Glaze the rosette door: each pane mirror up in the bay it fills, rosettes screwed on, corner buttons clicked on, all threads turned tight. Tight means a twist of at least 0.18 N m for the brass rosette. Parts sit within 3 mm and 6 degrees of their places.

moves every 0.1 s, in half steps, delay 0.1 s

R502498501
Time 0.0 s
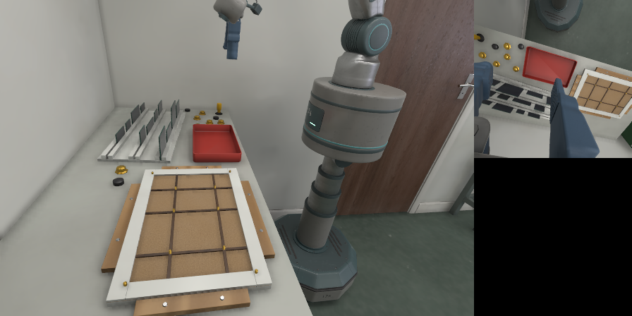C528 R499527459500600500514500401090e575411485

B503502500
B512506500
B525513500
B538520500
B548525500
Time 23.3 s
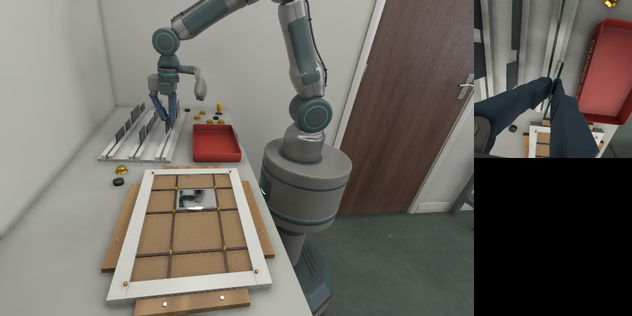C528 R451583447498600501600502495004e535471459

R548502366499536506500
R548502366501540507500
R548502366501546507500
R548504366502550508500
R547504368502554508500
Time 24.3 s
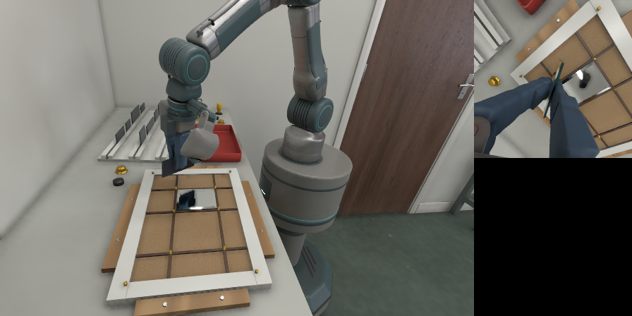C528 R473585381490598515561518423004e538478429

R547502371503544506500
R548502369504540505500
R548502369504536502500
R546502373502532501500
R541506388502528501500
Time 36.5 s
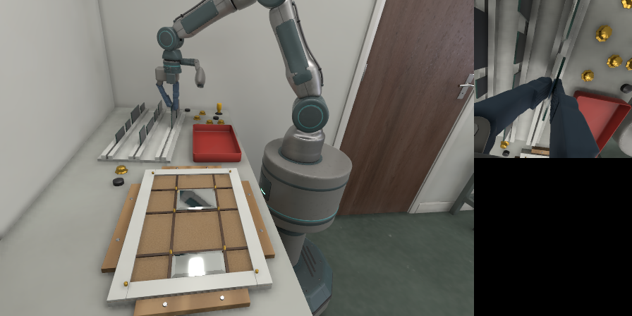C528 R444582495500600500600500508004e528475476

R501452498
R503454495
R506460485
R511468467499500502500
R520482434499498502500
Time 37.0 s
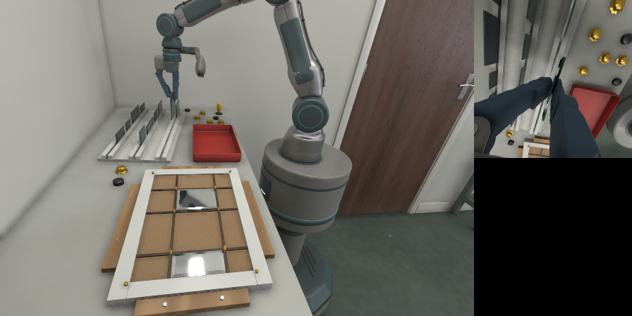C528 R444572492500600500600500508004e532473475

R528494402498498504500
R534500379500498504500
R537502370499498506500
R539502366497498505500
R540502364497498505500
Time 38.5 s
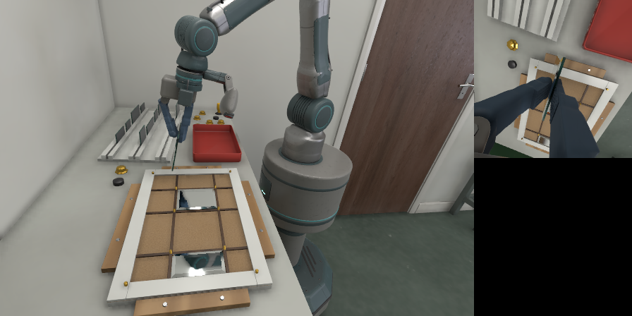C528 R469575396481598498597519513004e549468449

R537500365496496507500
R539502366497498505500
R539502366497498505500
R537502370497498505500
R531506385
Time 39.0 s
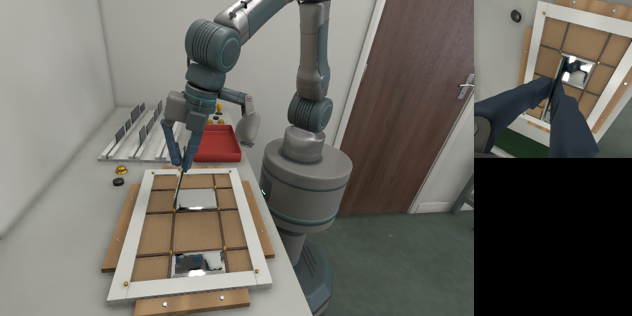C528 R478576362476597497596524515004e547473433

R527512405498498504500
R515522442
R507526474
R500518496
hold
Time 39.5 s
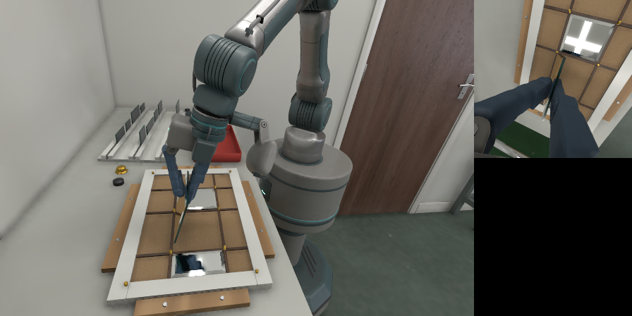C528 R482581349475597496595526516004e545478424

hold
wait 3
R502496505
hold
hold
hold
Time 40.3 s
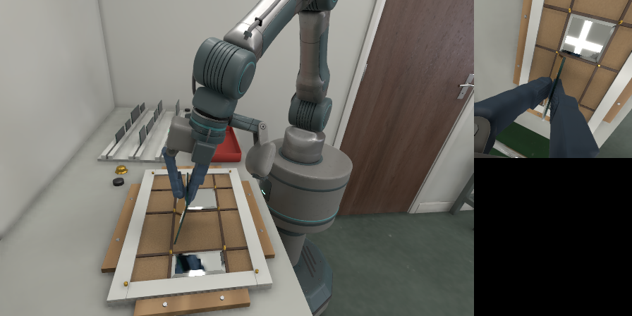C528 R481581349475597496595526516004e545478424

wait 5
R503506499504500502500
R505514496508500502500
R505518496
R503510499
R502504501
R501498498
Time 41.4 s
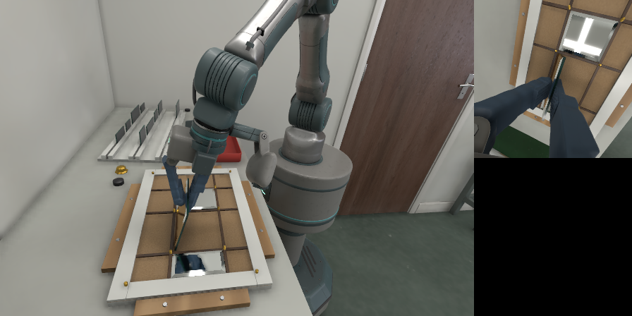C528 R482585348474597500595526517004e544480421

R502498496
R502496496
R503498499496498500500
R501500503489498499500
R502500505
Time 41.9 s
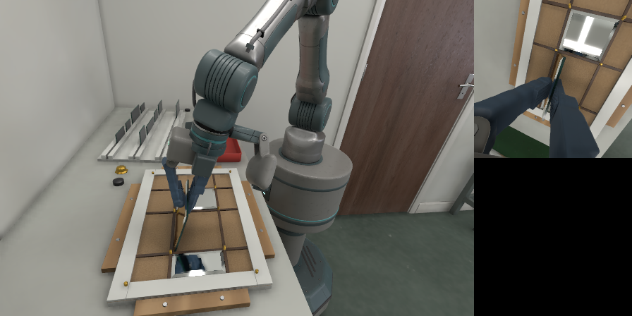C528 R482585347474597499595526517004e544479421

R502500505496500500516
hold
hold
hold
R503498504498500499512
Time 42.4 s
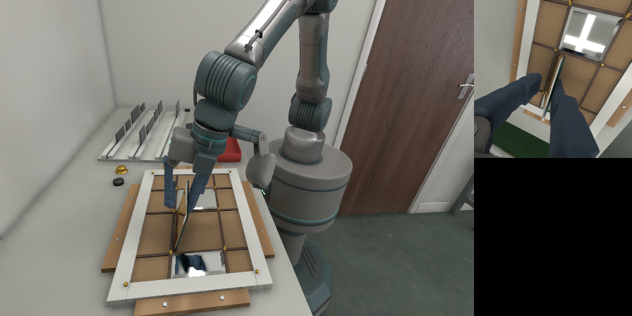C528 R482586348474597496595526516022e544479422

R510496503
R518496505501500498500
R524498506501500498500
R528502506500500496500
R530504507
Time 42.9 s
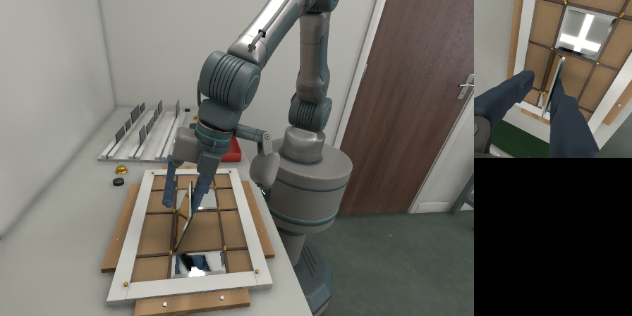C528 R485586349475597496596525516034e546478423

R533506507500500496500
R533508507500500496500
R532510508501500494500
R529514509
R526518507500500496500
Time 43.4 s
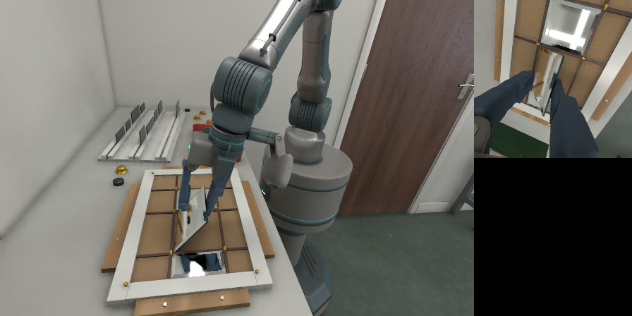C528 R493588350479598496596521516034e548477423

R522522505500500496500
R520526504501500494500
R516528504
R514528503500500496500
R511526504500500496500
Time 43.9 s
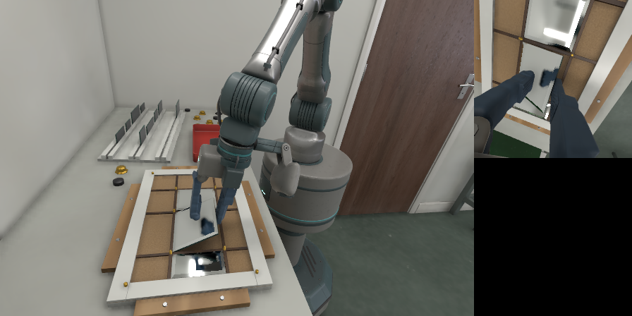C528 R498595351483598497597517516034e547478421

R510520503500500496500
R507510504
R507502504501500498500
R510496503
R510496503
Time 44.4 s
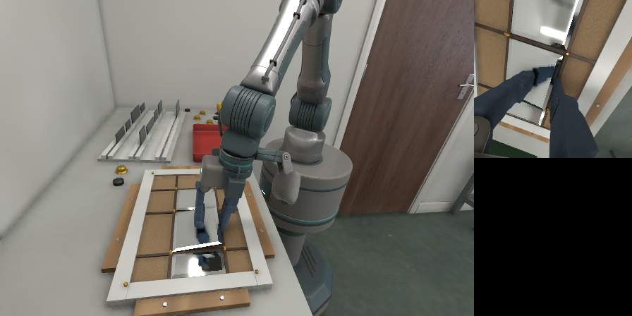C528 R500599351486599498598514516034e547479420

R510494503
R507494504
R505494503
hold
R504496502
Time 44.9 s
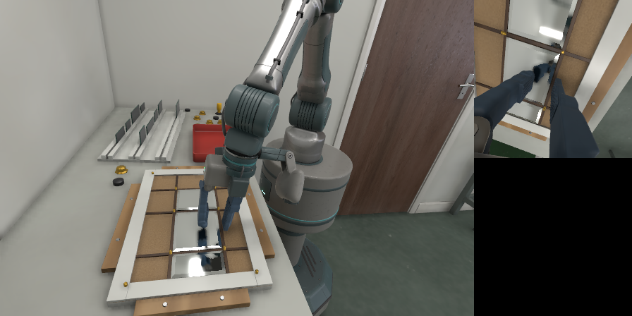C528 R501599351486599498598514516034e548479420

hold
hold
R497486510
R493474521
R481468556498502499500
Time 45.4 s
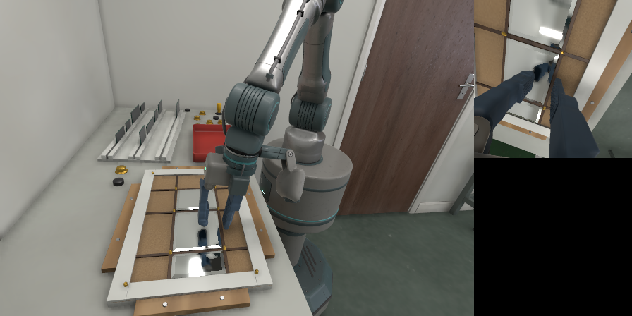C528 R501596353486599498598514516034e548477422

R471472591499502497497
R460472619
R457470629501500498495
R456470635503502499500
R455470637504502497500
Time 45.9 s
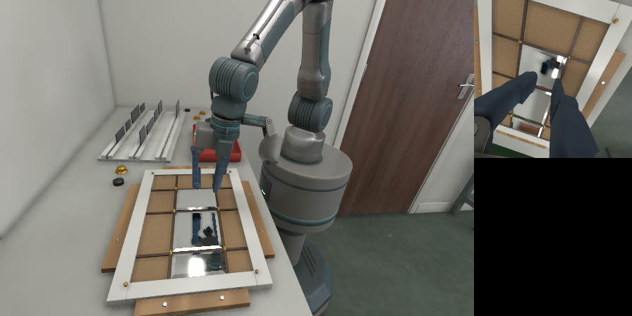C528 R491590380488599497598512515029e550470441

R455472637
R455472637502502496500
R454476639
R452478638504504497497
R454480639504504497500
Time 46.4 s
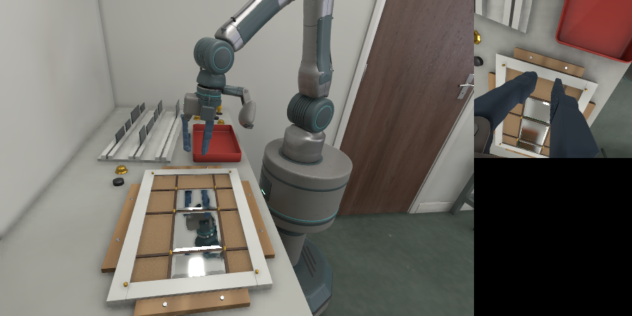C528 R480584414491600497599510514029e554466456

R454482639504504497497
R453484641504502497500
R451482640504502497500
R452482638505504496500
R454484639505504496500
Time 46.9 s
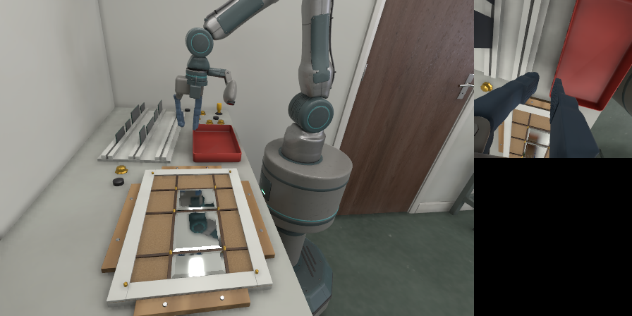C528 R469580448494600498599506511026e553466463

R454486639
R453488641504502497500
R451488640504502497500
R451492640502502496500
R452494638504502497500
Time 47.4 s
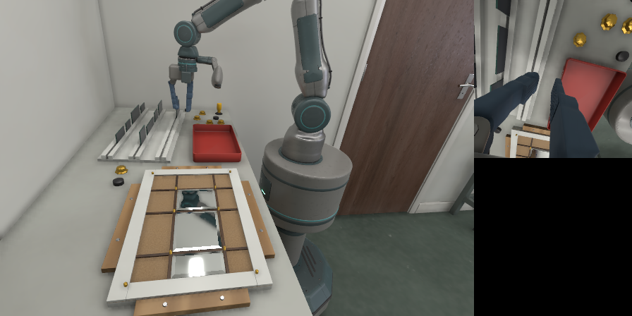C528 R458577479497600498599503510026e545468469

R452496638504502497500
R452498638
R453498636503502499500
R457500629503502499500
R461502613503502499500
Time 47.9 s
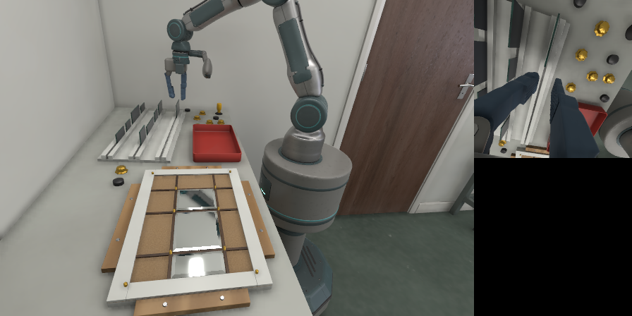C528 R446577516499600499600501508026e528476484

R472514576
R486522538
R497518510
hold
hold
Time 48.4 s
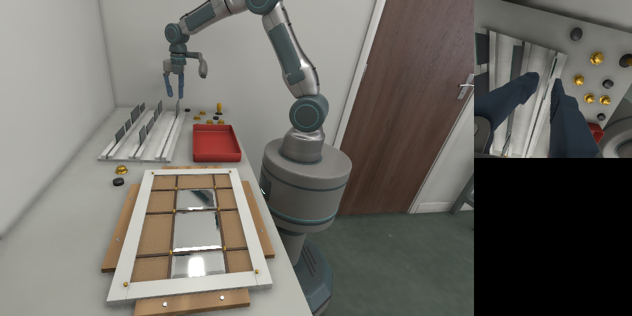C528 R442581527500600499600500508026e523480490

hold
R501498498
hold
hold
R503498495
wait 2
R501496498
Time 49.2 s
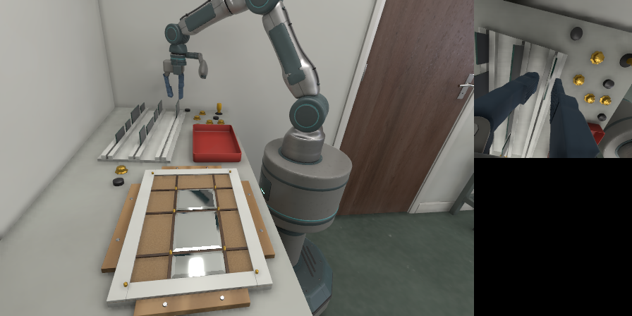C528 R442581526500600500600500508026e523480490

hold
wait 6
R501510498500500500497
R499522497500500500495
R497538496
R497544496500500500496
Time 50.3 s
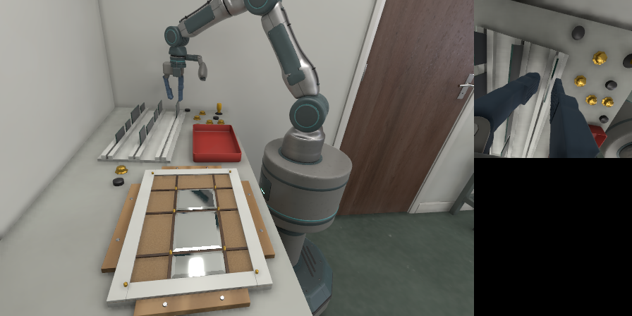C528 R442585526500600500600500508021e521481490

R499542497
R501532498
R501518498
R501508498500500500480
hold
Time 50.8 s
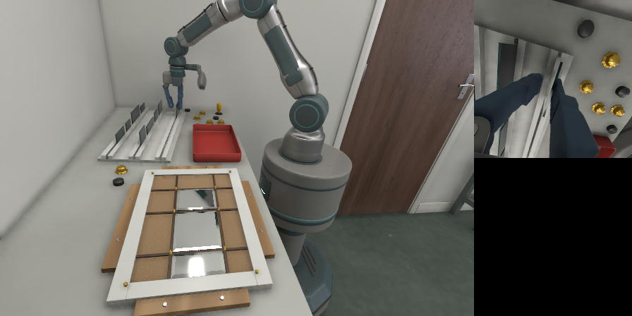C528 R441593526500600499600500508007e518484492

hold
hold
R503494499
R503486499
R503474499
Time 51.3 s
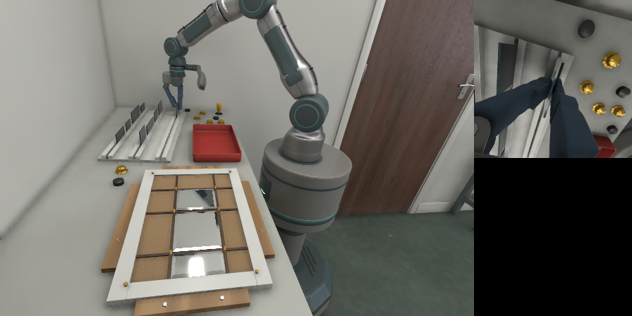C528 R441593526500600499600500508004e518483492

R503462499
R503456499
R501454498
R502454496
R506460485
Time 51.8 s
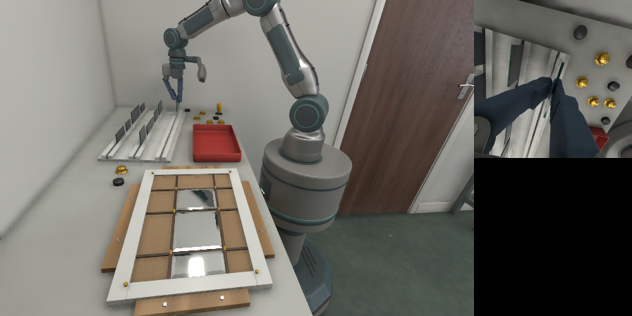C528 R441584526500600499600500508004e521482490

R512468470502502501500
R521482436502506501500
R530494407499508502500
R538502384499512502500
R541502374499516502500
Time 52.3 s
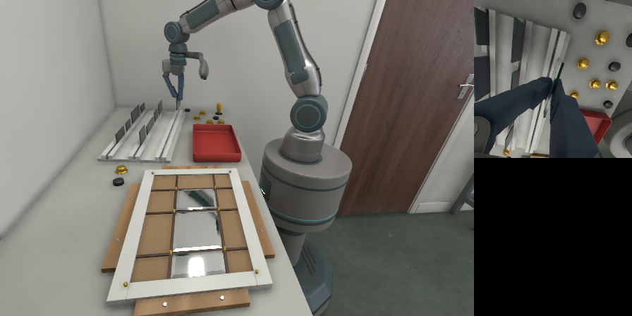C528 R446580509499600500600501502004e529475481

R542502368501526503500
R542502368502536505500
R542502368502550508500
R541500370504562509500
R540502372506574510500
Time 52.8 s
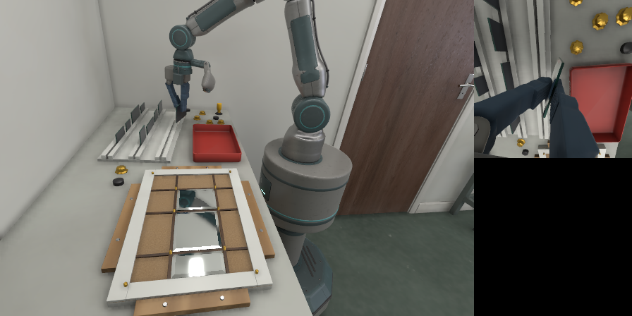C528 R456581477494600506594507467004e542469468

R539502373507582513500
R539502373507584513500
R540502372507584513500
R541502370506576510500
R543502371506566510500
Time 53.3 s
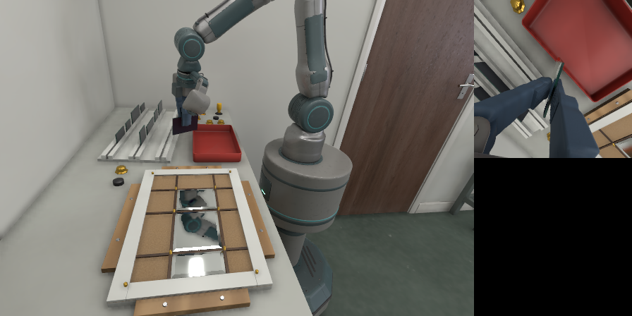C528 R465582445492598519550520416004e547468458

R543502371505552507500
R544504369503540504500
R542504368501526503500
R541504370500518500500
R538508384500512500500
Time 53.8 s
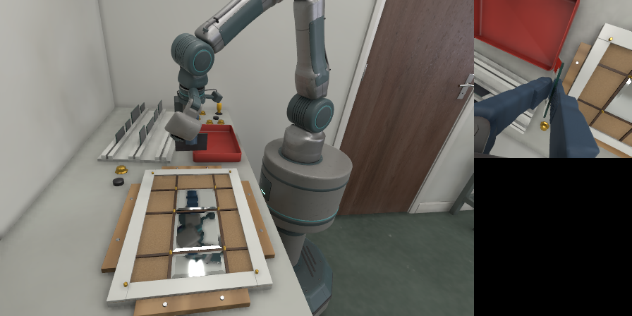C528 R475583412494597525520526405004e544471445

R531514405498508499500
R518522442498504499500
R508526473498502499500
R501518494
R502506501
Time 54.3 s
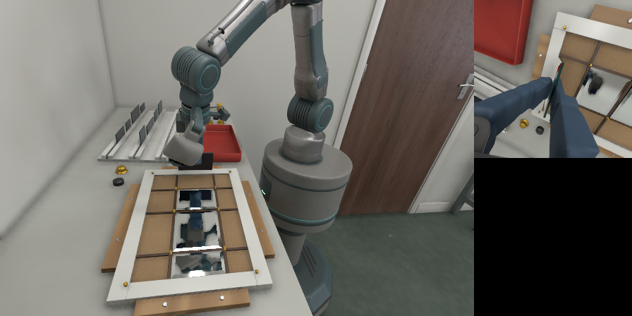C528 R480588398496597526516526405004e541474437

hold
hold
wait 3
R500498504
hold
R502496505
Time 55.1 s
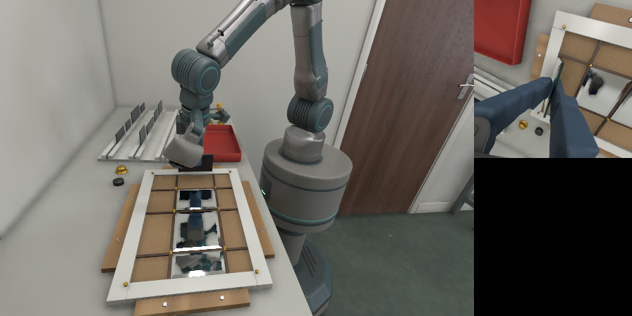C528 R479589399496597525516526405004e541474437

hold
hold
hold
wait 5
R500508500500500504500
R500516500500500509500
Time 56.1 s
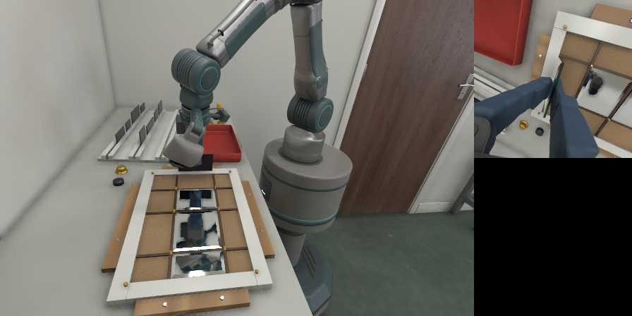C528 R479589399495597525516526405004e541474437

R502518501498498508500
R504510502
R505504503499500502500
R505500503
R507498504
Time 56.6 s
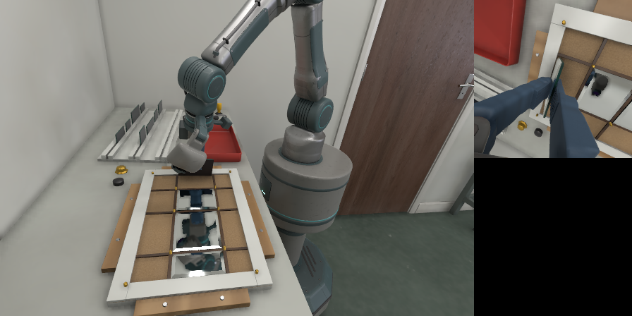C528 R480592399491596525515526405004e541474436

R507498504
R504500502500500496500
R502502501501500489500
R499502502
R501500503500500496516
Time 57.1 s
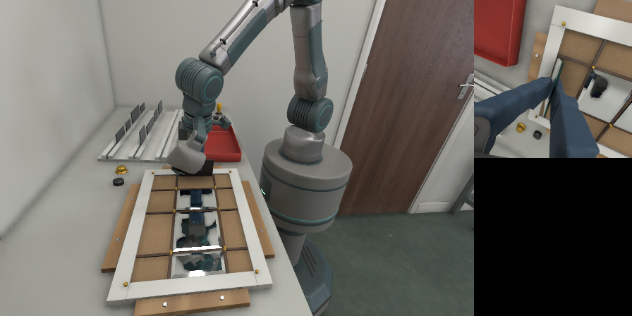C528 R480593399495597525516526405004e540475435

R501500503
hold
hold
R502496501500500500512
R503496495
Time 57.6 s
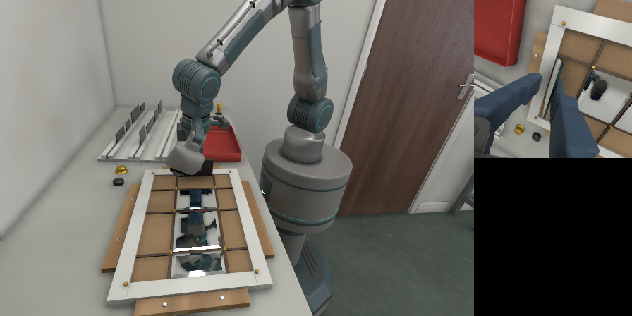C528 R480593399496597525516526405034e539475435

R505496487498500499500
R505496478496500500500
R506498476494500499500
R507500474494500499500
R506504476494500499500
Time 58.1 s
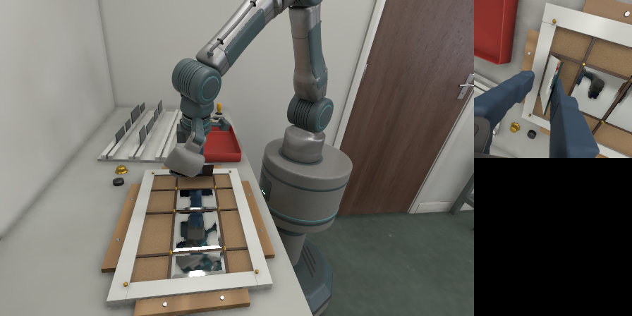C528 R481593393496597522517523404034e539476434

R505506478494500499500
R506510481494500499500
R504514484494500499500
R502518488493502501500
R503518490494502499500
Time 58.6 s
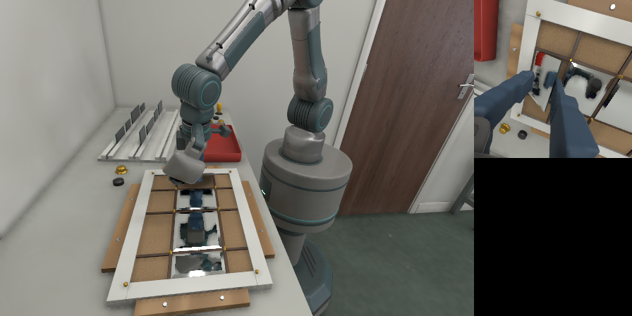C528 R481596388497598518517518403034e538477432

R504516493494500499500
R503508495
R503502495496500500500
R503496495
R503496495
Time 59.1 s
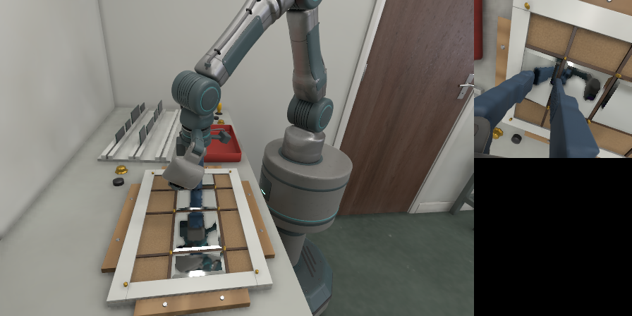C528 R482599386498599514516514402034e537477431

R503494495
R503494495
R502494496
hold
hold
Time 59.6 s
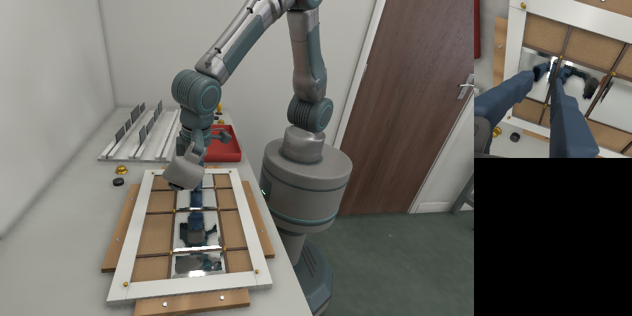C528 R482598385498599514516514402034e537478430

hold
R500486504500498500500
R493474512500494500497
R475464534497484501500
R453460557496474500494
R436454577496462498500
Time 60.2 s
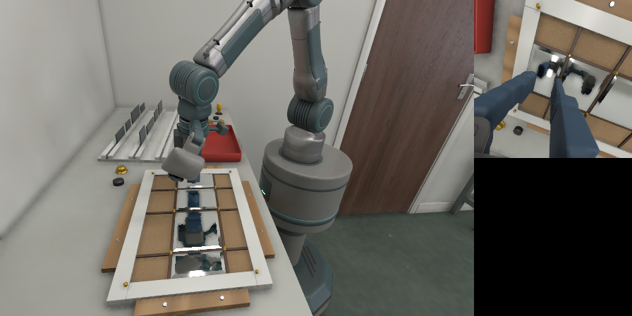C528 R477593390497599512526513404028e538475436

R425452587496452498500
R422454594496440498500
R419458595496432498500
R419464595497422496500
R419470595497414494500
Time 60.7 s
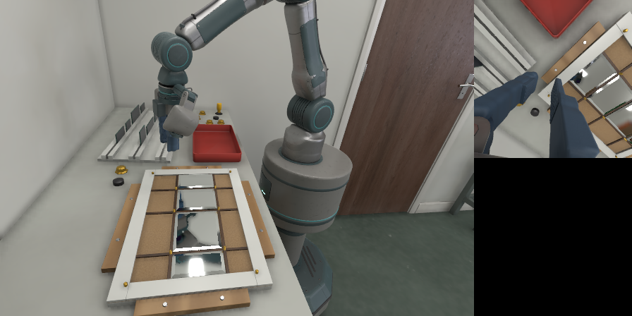C528 R458583413495600506571508430028e536473448

R418476597497414494500
R419480599498420495500
R417486598499430497500
R420492597499438497500
R426500590500450496500
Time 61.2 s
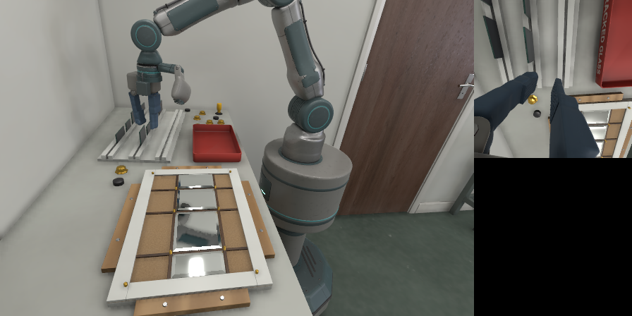C528 R439579435498600500599502483028e527476455

R438506576502460496500
R461516547503476499500
R484520521
R498514504501498503500
hold
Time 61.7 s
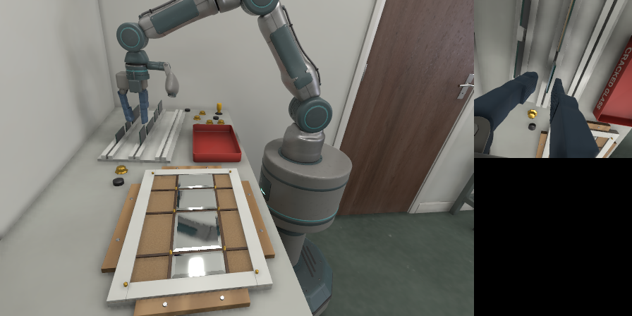C528 R428582448501600500600500507028e516482460

R503498499
hold
hold
hold
hold
R503498499
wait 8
R503510499500500500496
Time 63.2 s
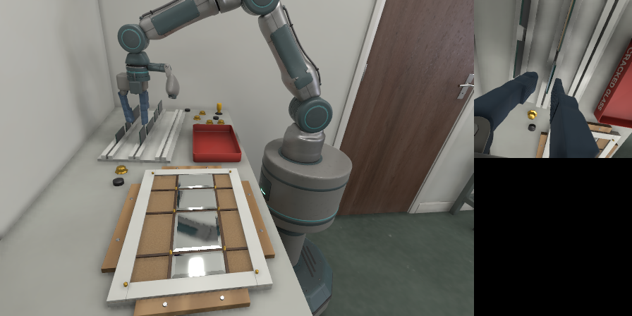C528 R428583448500600500600500507028e516482459

R500524500500500500493
R500540500
R499544502
R500542500
R500532500
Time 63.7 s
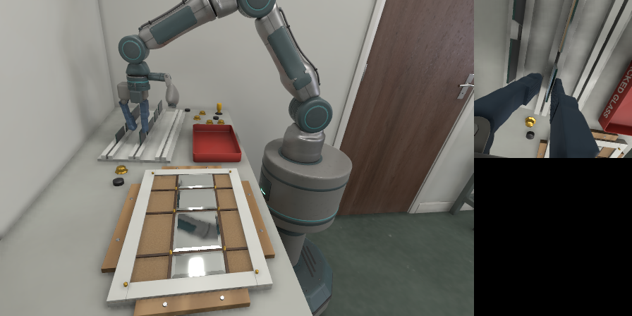C528 R428592448500600500600500507021e512484459

R500518500
R500508500500498500479
hold
R502500501500500500500
hold
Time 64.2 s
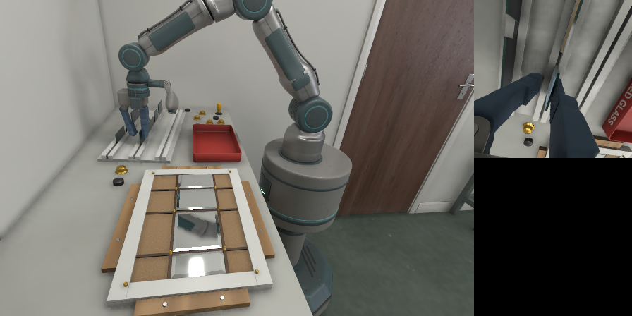C528 R427595448500600500600500508021e511485459

hold
R503496499
hold
hold
R502496501
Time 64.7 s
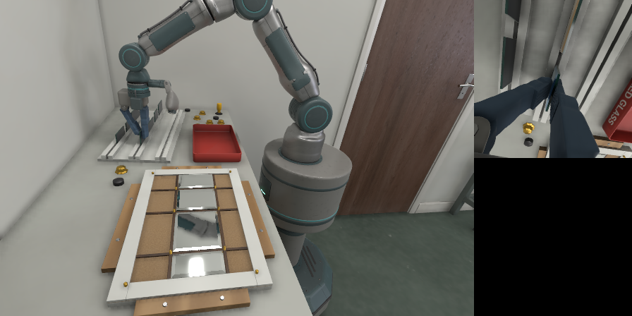C528 R427595448500600500600500508004e511485459

R502486501
R502474501
R503462499
R503456499
R503454499
R503456499
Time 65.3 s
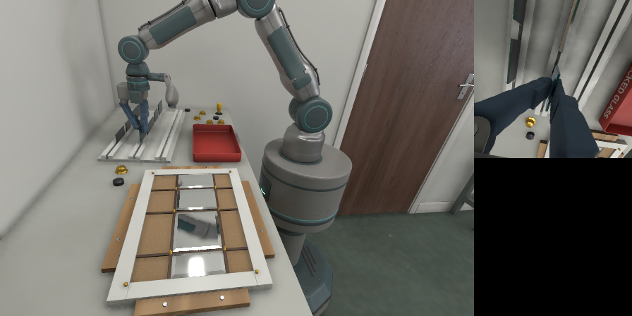C528 R427589448500600500600500508004e513483459

R506462489
R514470474501498503500
R531486444501498507500
R546498416500498509500
R556506394498496512500
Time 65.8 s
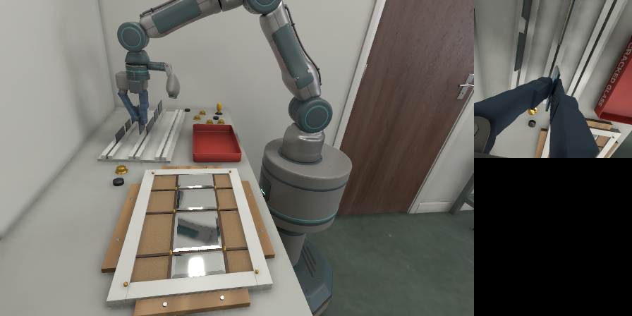C528 R431581440497600500600503508004e521479456

R560506382497494514500
R561506379497492519500
R561506379496494520500
R563508380495494518500
R562508381494494515500
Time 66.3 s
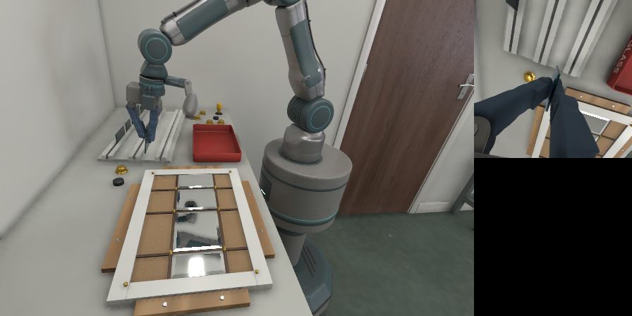C528 R445583411482598499597518513004e534474447

R555512395496494511500
R543516416498496508500
R527524451498498504500
R511526479
R504518497
